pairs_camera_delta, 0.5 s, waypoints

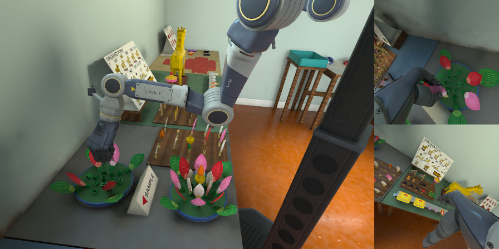R 374 -399 1060, -5 85 53, -94 -22 25, 96, tips 15 -12 123, 21 106 124, 4 106 125, -13 107 122, -28 104 102. L -257 100 688, 9 70 71, 55 -63 55, 1, tips 15 -38 124, 24 -54 125, 6 -54 126, -10 -40 63, -21 -39 56. Base. Camera 604, 5 -85 -53

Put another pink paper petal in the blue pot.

R: position x=-1 y=+0 z=-1 thumb thumb_x=+0 thumb_y=+0 thumb_z=+0 | L: position x=-49 y=+78 z=-59 rotation rx=+6.1 ry=-16.8 rz=-12.9 grip=-1 thumb thumb_x=+1 thumb_y=-3 thumb_z=-1 index index_x=+0 index_y=+2 index_z=-1 middle middle_x=+0 middle_y=+2 middle_z=-1 ring ring_x=+0 ring_y=-1 ring_z=-1 little little_x=+0 little_y=+0 little_z=+0 | base forward=+0 left=+0 turn_left=+0.0
